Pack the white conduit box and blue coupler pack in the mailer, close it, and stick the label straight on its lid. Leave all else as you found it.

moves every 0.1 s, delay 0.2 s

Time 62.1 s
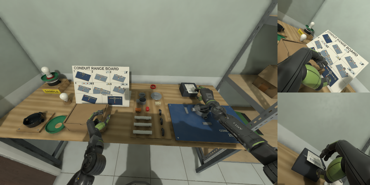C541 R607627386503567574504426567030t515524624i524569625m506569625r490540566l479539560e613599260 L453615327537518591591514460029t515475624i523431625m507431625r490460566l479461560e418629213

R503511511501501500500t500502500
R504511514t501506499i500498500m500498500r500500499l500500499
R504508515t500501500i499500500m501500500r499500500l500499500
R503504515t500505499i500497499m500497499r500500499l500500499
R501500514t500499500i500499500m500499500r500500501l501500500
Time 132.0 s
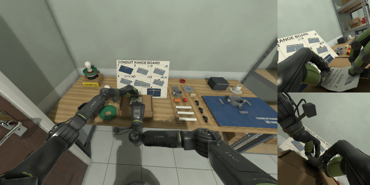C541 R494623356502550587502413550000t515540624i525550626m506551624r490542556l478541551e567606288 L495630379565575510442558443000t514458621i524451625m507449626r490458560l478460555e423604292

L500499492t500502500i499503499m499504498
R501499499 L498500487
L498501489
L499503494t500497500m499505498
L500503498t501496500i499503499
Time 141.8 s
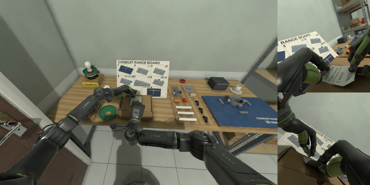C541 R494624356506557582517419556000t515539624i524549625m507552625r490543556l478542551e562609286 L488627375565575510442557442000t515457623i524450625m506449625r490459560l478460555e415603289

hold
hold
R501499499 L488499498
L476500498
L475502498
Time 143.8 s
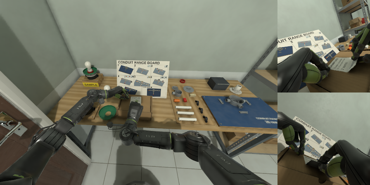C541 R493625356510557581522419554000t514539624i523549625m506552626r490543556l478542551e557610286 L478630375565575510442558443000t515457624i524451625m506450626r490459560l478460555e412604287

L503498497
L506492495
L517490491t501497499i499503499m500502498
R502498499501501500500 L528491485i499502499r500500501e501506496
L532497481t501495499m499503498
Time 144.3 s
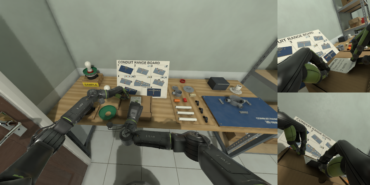C541 R493625356510557581522419555000t514539624i523549625m506552626r490543556l478542551e557610286 L479629374565575510442557442000t515457624i524451625m506450626r490459560l478460555e411603286

R502499499 L528500482t501493497i498504498m499504497r500500499
R501499499500500500500 L518504488t501492497i498505498m499505497r500499498l500499498
L508506495t501492497r500499497
L503506498t501495498i499504498m500504498l501499498
L501505499t501499500i500502499m500502499
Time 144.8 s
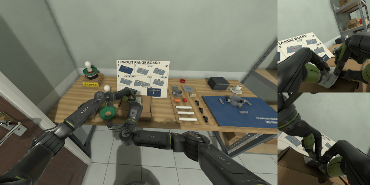C541 R493625356510557582522419554000t514539624i523549625m506552626r490543556l478542551e557610286 L492628367565576510442557442000t515456623i524450625m506450625r490458559l478459554e411606284

L501503499i500503499m500504499r500500501l501500500
Lt501496499i499506499m500506498r500501502l500501502
hold
hold
hold
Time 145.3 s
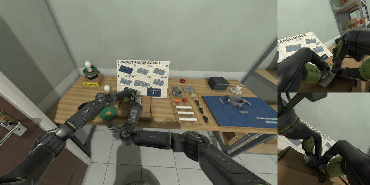C541 R493625356510557582522419554000t514539624i523549625m506552625r490543556l478542551e557610286 L492630367565575510442558443000t515456623i525449625m506450626r490458558l479459553e412607283

L501504498
L501505498
L502506498
hold
hold
hold
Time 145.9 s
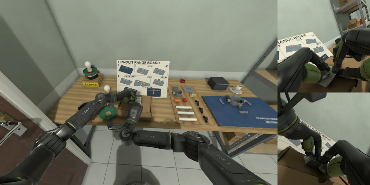C541 R493625356510557582522419554000t514539624i523549625m506552626r490543556l478542551e557610286 L492630367565575511442558443000t516456624i525450625m507450626r490459560l478460554e412607284

hold
Rt502506498i500499499m500496497
Rt501500500i500501500m500499500
Rt500498500i500504501m500502500
Rt500496500i501507502m500505501
Rt501492500i501514501m500510500r500499502l500499501
Rt502492500r500497503l500500503
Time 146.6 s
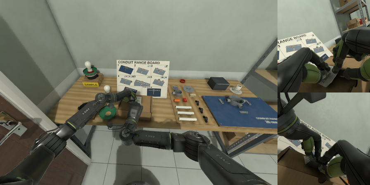C541 R493625356510557582522419554000t513536625i523548625m506553625r490543556l478542551e557610286 L492630367565575511442558443000t516456624i525450625m507450626r490459560l478460554e412607284

Rt503493499i500510500r500498506l500499503
Ri500504499r500499504l501498506
Rt504498500
Rt504499500m501500500r500500502l500500503
Rt504500500r500500502l500500502
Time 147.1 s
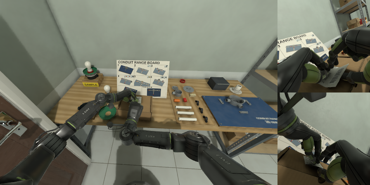C541 R493625356511557582522419554020t513527624i523562626m506562626r490540561l478540556e557610286 L492630367565575510442558443000t516456624i525450625m507450626r490459560l478460554e412607284

R500498499t504501500r500500502
Rr500500502
R500497498t504502501r500500502
R500497497r500500502
R500497496
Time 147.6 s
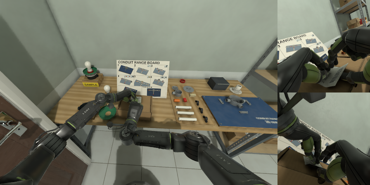C541 R493625356510557582522419554019t515528624i524562625m507562626r490540564l478539559e557610286 L492630367565575511442558443000t516456624i525450625m507450626r490459560l478460554e412607284

R499497495t503502500
R499498493
R499498491
R499498491t502503499 L501506498
R500498493t499503499
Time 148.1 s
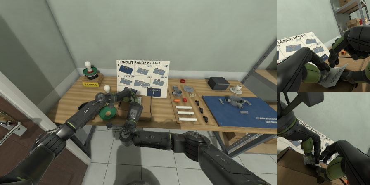C541 R493624354511557582522419554019t517528625i524562625m507562626r490540566l478539559e557610286 L492630367565575510442558443000t516456624i525450625m507450626r490459560l478460554e412607283

Rt497502500
hold
hold
hold
hold
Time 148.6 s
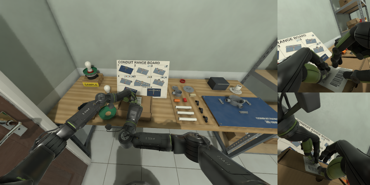C541 R492624353510557582522419554015t515532625i524562625m507562626r490540566l478539559e557611286 L492630367565575510442558443000t516456624i525450625m507450626r490459560l478460554e412607284

R502496500497494501500t500506500i500496501m500494500e512494504 L502503499499505501500
R503494501494488501500e524490506 L502500501498509502500
R504494503494485501500t500506500i500495500m500494500e529489506 L503498507498508502500
R503497505494485501500t500505500i500493500m500494500e529489504 L504498513
R502500507493484502500t500505500i500493500m500494500e528488503 L503499513
R502502507493484502500t500503499i500496499m500498499e527487502 L502501511
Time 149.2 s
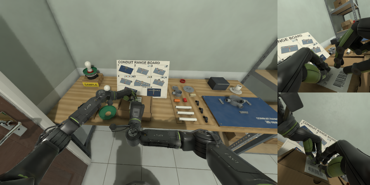C541 R493623353496563577513423563003t515538625i524557626m507556626r490540566l478539559e566607287 L493629369565576503436556447000t516457624i525451625m507451626r490459560l478460554e416605288

R503504506494486501500t500507498i499495498m499496498r500500499e523488502 L501504506r500499499l500500499
R502506506495489501500t501511496i499495497m499494497r500500497l501500498e518490501 L500507502
R501508504497493501500t501509497i499496498m499495498 L500509500
R501509502t500504499i500498499m500497499r500500497l501500497 L500511500
Rr500500497 L500512500500499501500
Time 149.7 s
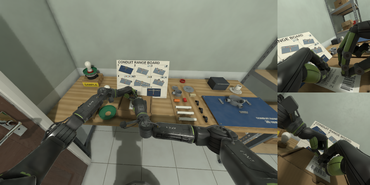C541 R492625357478571567498431572000t515543624i524551625m506551625r490540565l478539559e578601289 L493629373565576503436557448000t516457624i525451625m507451626r490458559l478460554e420603292

R501502500l500500498
Ri499498500r500501498l500501498 L500511501r500501501l501500501
R501500501l500501499
hold
hold
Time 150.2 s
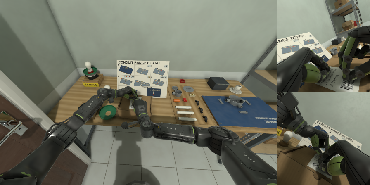C541 R493628358476571566497432573000t515542624i524551625m506551625r490541560l479540555e579602289 L493630374566575504437558448000t516456624i525450626m507450626r490458559l479460554e421604293

hold
hold
R500500501
R500500502
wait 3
R501501500 L501510500
R501502500 L501508500
R501503501 L501506500
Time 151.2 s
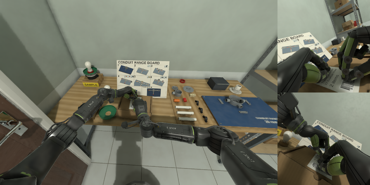C541 R493628358476571566497431573000t515542624i524551626m506551625r490541560l479540555e579602289 L493630374566575504437558448000t516456624i525450626m507450626r490459560l479460554e421604293

R501503501 L500505500
R500504500 L500504500
Rt501508497i499496498m499496498
Rt501511496i498494497m499494497r500501499l500500499 L500503500
R501503500t501509496r500501498l500501498
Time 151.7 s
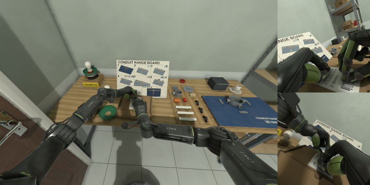C541 R492629358476571566497431573000t515544624i524552626m506551625r490541560l479540555e579602288 L493629374565576503437557448000t516457624i525450625m507450626r490459560l479460554e420603292

Ri499494498r500501497
Rt500501499i500498499m500498499l500501498
Rr499500499l500500499
Rt500502499i499497499r500500502l500499501
Rt500507498i499495499m499495498r500500501
R501499499t501508497i498494498r500501500l501500500 L499500500
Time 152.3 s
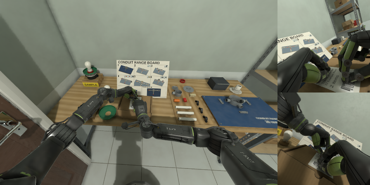C541 R492629358476571566497431573000t516545623i524552625m506551625r490542557l478541552e579603288 L493629374565576503437557448000t516457624i525450625m507450626r490459560l479460554e420603292

R502493498499500499500r500501498l500501499 L497495500500500500500
R508491497t500504498i499497498m500497498r500501497l500501498 L491493501
R516493496500501500500t500501500i500499500m501499500r500500499l500500499 L483494502t500498499i498501499m499501498
R518500496i500499500r500499501l501499501 L483499501t500497499i498502499m499501498r499500501l500500501
R510508497500500500500r500499503l501499502 L491505499t500494498i498503499m499503498
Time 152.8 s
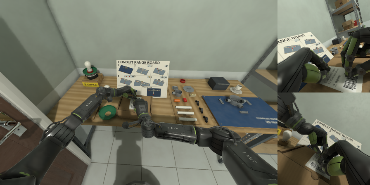C542 R495627356477572565496432573000t515544623i524551625m505550625r490543556l478542552e580602287 L491628374565576503437557448000t516457624i525451625m507451626r490459560l479460554e419603291

R504510498t500502499l501499502 L497507498t501491497i498505498m500505498r500499499l500500499
Rr500500502l500500502e500499501 L500504499t501491497i498506498r500499497l500499498
R500500501t500504498i499496499m499496498 L500500499t501496498i499506498m500506498
R500493503t500507497i498494498m499494497r500500499l500500499 L501495497r500500499
R501490511r499501498l500501498 L500493488r500500501
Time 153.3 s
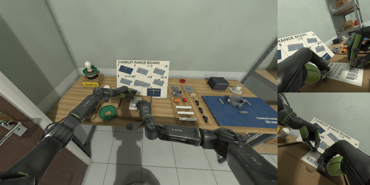C541 R499629356477572566497432573000t516545623i524553626m506551626r490542560l479540554e584602285 L486629375566575504437557448000t515456623i524449626m507449626r490458558l478459553e418602291

R503492523t500501499i499499499m500499499r499501497 L498494474i499503499m499502498l501501501
R502500524r500500499 L497500471t500493498m499502498
R501507513r500499501l501499501e495498503 L498507482t501492497i498504498m499503497r500500499l501500500
R501508503r500499502l501499502 L500508494t501491497m500504497r500500498l500499499
L502503499t501491497r500499498l500499498
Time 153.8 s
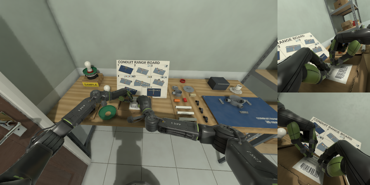C541 R499628365477572565497432574000t515543623i524552625m505550625r490542558l478541552e583599288 L486629365565576504437557448000t515457623i524451625m506450625r490458559l479460554e410605285

R501500501t500504499i499496499m500497499r500500501 L502499498t501496499m500505499r500500499l500500499
R501493503 L502494496r500500501
R502491511t500504499 L500491488l500501501
R503493523t501506498i499496498m501497498r500500499l500500499 L499493474t500494498i499504499m499503498
R502499523t501508498i499496498m501496498r500500498 L499501472t501493497i499504498
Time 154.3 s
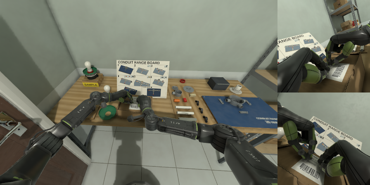C541 R499628367477572565497432573000t515544623i524551626m505550625r490542560l479540554e582599288 L486629364565576503437557448000t515457624i524450625m507451626r490458558l478459552e409606283

R501505512t501509497i499495498r500501498l500501498e494498504 L499508483t501492497m499504497r500500499l501499500
R501507503t501510497m500495497r500501498 L500509494t501491497i498505498r500500498l500499499
Rr500501498l500501498 Lr500499498
Rt500504498i499496498m499497498r500501498l500501498 Lt500498500i499505499m500504499l500499499
Rt500503499m499496498r500500499l501500500 Lt500499500r500500501l501500501
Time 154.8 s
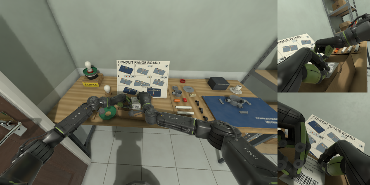C541 R500628375477572566497432573000t516546623i524552626m507551625r490543557l478541552e580597291 L485630356566575504437557448000t515456623i524450625m506450625r490458557l478459552e403607277

Rr500499501l501499501 Li499504499r500501502l501501502
Ri498496499r500499502l501499502 Lt500495498i498505498m500505498r500501503
Rr500499502l500499502
R504494499t500502500i498497499m500497499 L499496500t500497499i499503499m500503499r500501501l500500501
R508481497t500494501i500503500m500504500r500498503l501499502 L495484501t500503500i501495501m500495500r500501503l501501502
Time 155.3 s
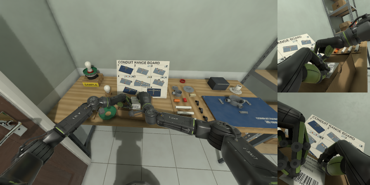C541 R500628375477572566497432573000t516546623i524553626m506551625r490542558l479541552e580598291 L485630356566575504437558448000t515457624i524451625m506451625r490458559l479459554e403607277

R515470491t500488501i500509501m500511501r500499506l501499505 L487474506t500508501i500490501m500490500r500502504l501502503
R523470480t500476501i501522500m500527502r500499506l500499505e530485494 L478475512t500520501i500476500m501475500r500502504l500502503
R530473473t499474501i500520500m500520500e536484489 L471480518t500525500i500475500m500480500r500501503l500501502
R533476470i499515499m500516499r500500502l500500502e538485484 L467483522i499484500m500482500l500500502
R534477469i499508499e538486480 L465484524i500489500m499490500
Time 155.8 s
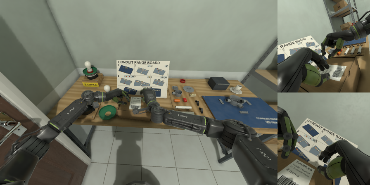C541 R506619370477572565497432573015t516533624i524563626m506563627r490540564l479539557e588593289 L479622358565576503437557448010t515466625i524442626m507440625r490460563l479461557e400603278

R534478469e537485478 L464485524t500504500i500495499r500499501
R534477469 L464485524m500498500l500499501
R534477468 L464485524
R526482475 L473488518l500500501
R513492488 L488493508
